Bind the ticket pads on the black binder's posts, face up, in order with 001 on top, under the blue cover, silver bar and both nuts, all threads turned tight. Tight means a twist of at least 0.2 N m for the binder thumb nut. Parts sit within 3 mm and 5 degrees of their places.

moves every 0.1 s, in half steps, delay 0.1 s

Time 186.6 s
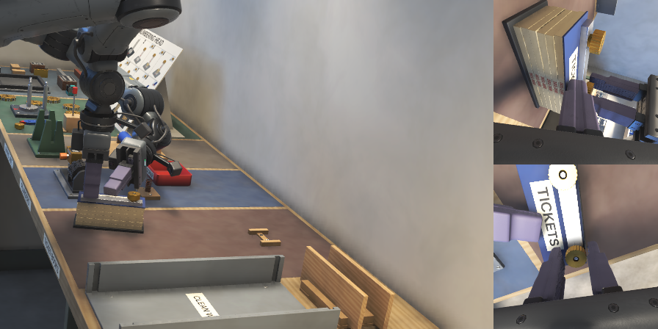C516 R440626601500600500530500405031e463521540 L448627611476534409491406468000e397567705

R500500500500392500500
R500500500500392500500e494484506
R500500500500392500500
R498500500500392500500
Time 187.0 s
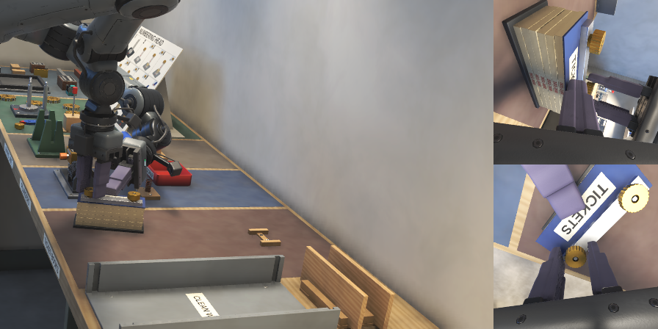C516 R441626601500600500591500458031e462517542 L448627611476534409491406468000e397567705

R498500500500392500500e494484506
R500500500500392502500
R500500500500392502500e492482506
R500500500500392500500
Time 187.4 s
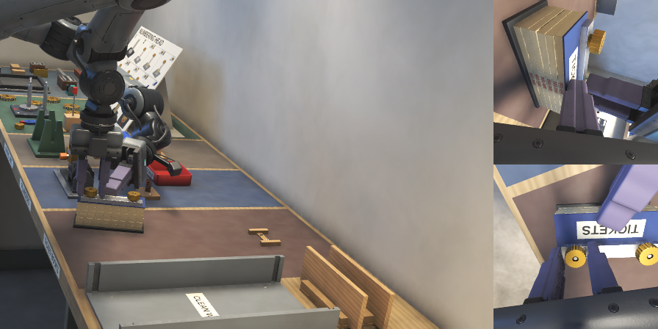C516 R440626601500600499592500539031e461514543 L448627611476534409491406468000e397567705

R498500500500392500500
R498500500500392502500e492484506
R500500498500392500500
R500500500502394500500
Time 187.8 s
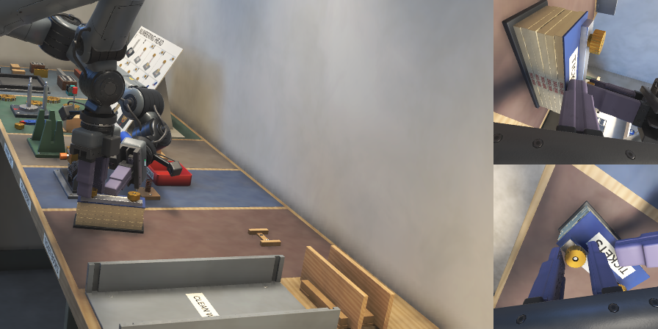C516 R441625601500600500534500594031e459511545 L448627611476534409491406468000e397567705

R498500500500416502500e494488506
R498500500500442500500
R500500500500470500500
hold
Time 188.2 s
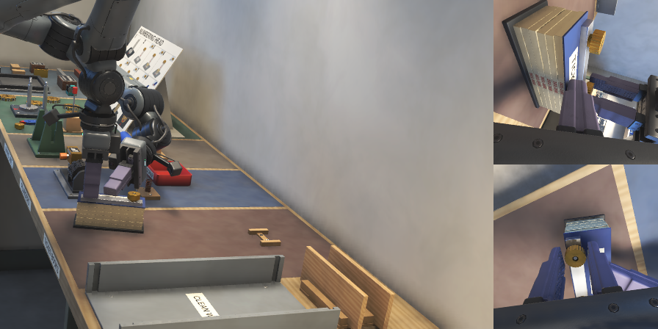C516 R440626601500600500478500598031e457508546 L448627611476534409491406468000e397567705

R500500500500500500500
hold
R498502500500500500469
hold
R500500500
hold
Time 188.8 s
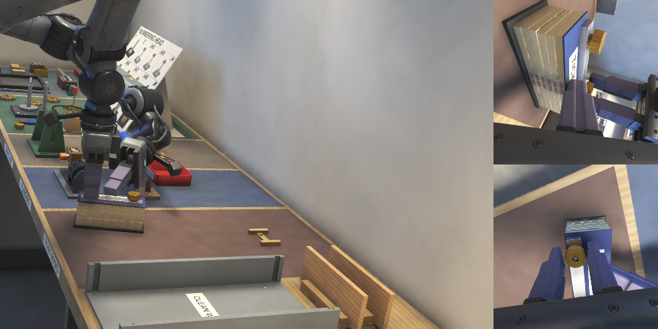C516 R440626601500600500476500597027e457508546 L448627611476534409491406468000e397567705

R500500500500508500500
R500500500500546500500
R500500500500588500500e506510494
R500500500500606500500
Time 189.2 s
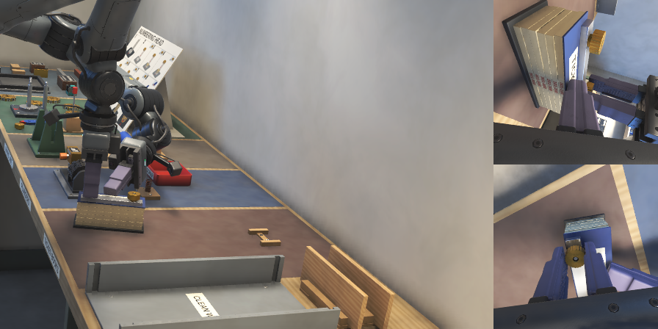C516 R440626601500600500491500600024e458509546 L448627611476534409491406468000e397567705

R500500500500608500500
R500500500500608500500e506514492
R500500500500608500500
R500500500500608500500
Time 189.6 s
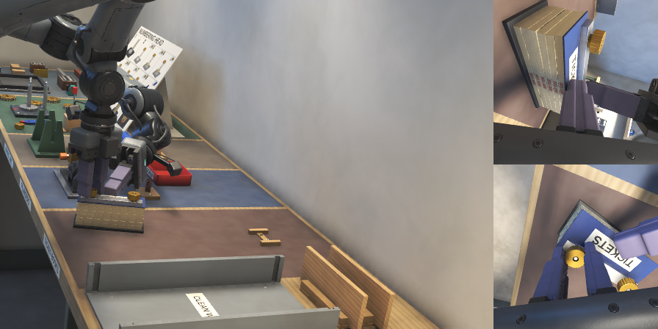C516 R440626601500600500567500574024e459512544 L448627611476534409491406468000e397567705

R500500500500610500500
R500500500500610500500e506514494
R500500500500608500500
R500500500500608500500
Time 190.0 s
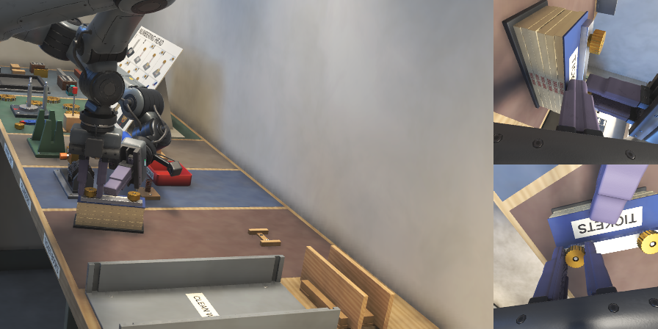C516 R440626601500600500600500501024e461516542 L448627611476534409491406468000e397567705

R500500500498610500500e504512500
R500500500498610500500
R500500500500610500500
R500500500500610500500e504512496
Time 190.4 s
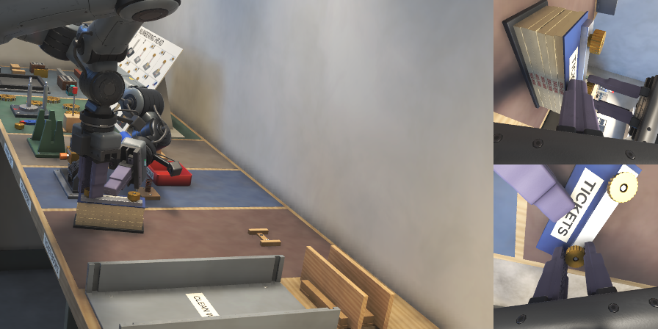C516 R440626601500600500568500427024e462519541 L448627611476534409491406468000e397567705

R500500500500608500500
R500500500500610500500
R500500500500610500500e502512498
R500500500500610500500
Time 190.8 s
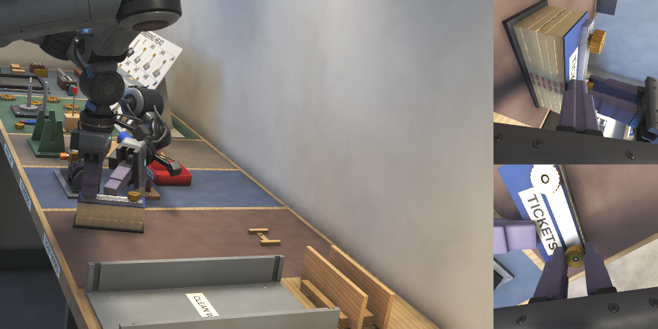C516 R440626601500600500491500400024e464523539 L448627611476534409491406468000e397567705

R500500500498610500500
R500500500498610500500e504512500
R498500502500608500500
R498500500500610500500
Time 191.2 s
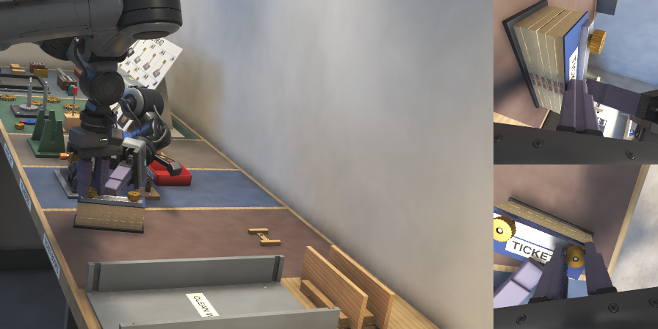C516 R440626601500600500420500439024e464525539 L448627611476534409491406468000e397567705

R500500500500610500500e502512498
R500502500500608500500
R500502500500606500500
R500500500500586500500e502508498
